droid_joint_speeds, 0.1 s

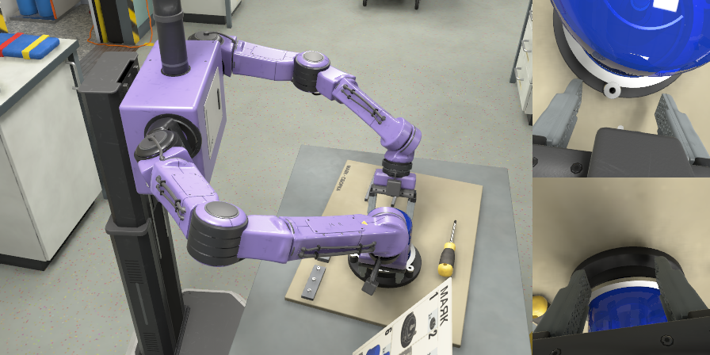R joints 109 63 56 95 98 70 101, 531 -289 910, 6 37 -93, -99 17 0, 66. L joints 84 -1 88 54 -53 -83 -25, 560 -122 911, -7 -37 -93, -99 17 0, 78. Torso joints 752. Base. Camera 388 -1187 1864, -9 79 -61, 100 9 -3

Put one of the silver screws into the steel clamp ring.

[0.11, 0.03, -0.07, 0.05, -0.05, 0.38, -0.78, 0.72, 0.39, 0.52, -0.20, 0.99, 0.14, -0.24, 0.56, 0.17, 0.000, 0.000, 0.000, 0.00]
